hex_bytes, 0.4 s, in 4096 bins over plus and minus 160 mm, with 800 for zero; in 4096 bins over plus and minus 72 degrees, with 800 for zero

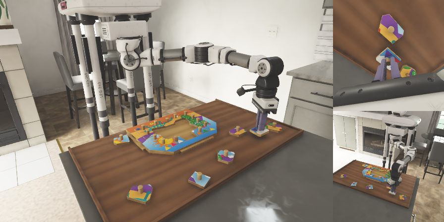R 342 392 718, 0 100 0, 2 0 100, 12. Base. Camera 1358, -1 40 91, 100 4 0

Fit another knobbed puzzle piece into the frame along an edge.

9F27F86758037FB52EEE4800800800
